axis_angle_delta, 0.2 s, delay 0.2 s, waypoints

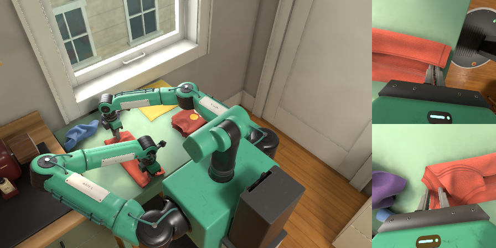R 696 50 781, -8 0 -100, -100 1 8, 23. L 398 55 775, 0 0 -100, -100 1 0, 4. Base. Camera -249 412 1912, 51 -44 -74, -65 -76 1

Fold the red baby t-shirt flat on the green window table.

right position: 0.0 0.0 -0.8
left position: 0.0 0.0 -0.2; rotation: 0.38 0.92 0.12 0.2; gripper: 0.0
base: 0.0 0.0 0.0
